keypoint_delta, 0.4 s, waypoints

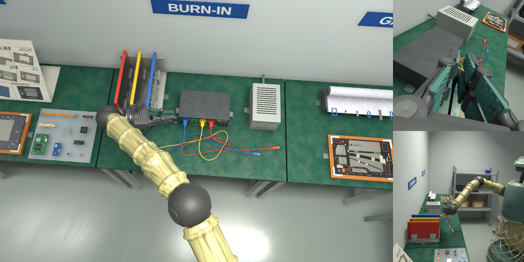R -112 1115 465, 90 39 19, 20 0 -98, 9. Base. Camera 1306, 0 94 34, 100 0 0

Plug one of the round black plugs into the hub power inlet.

R513348486480510532488510543 B500500500
